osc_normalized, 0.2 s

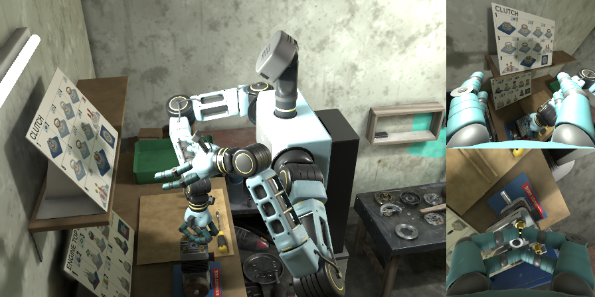R 337 44 208, 6 7 -100, -78 63 0, 1, tips 19 -9 108, 19 8 108, -19 6 108, -19 -6 108. L 385 204 639, 74 -59 -32, -54 -81 24, 112, tips 19 66 131, 19 -66 131, -19 -66 131, -19 66 131. Base. Camera 399 1167 1305, -11 -83 -55, -99 16 -3

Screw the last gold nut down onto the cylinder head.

[0.022, -0.050, -0.006, -0.007, 0.007, -0.702, 1.00, 0.000, 0.010, -0.002, 0.000, -0.010, -0.002, 0.000, -0.010, -0.006, 0.000, 0.010, -0.006, 0.000, 0.000, 0.000, 0.000, 0.000, 0.000, -1.00, 0.000, 0.000, 0.000, 0.000, 0.000, 0.000, 0.000, 0.000, 0.000, 0.000, 0.000, 0.000, 0.000, 0.000, 0.000]
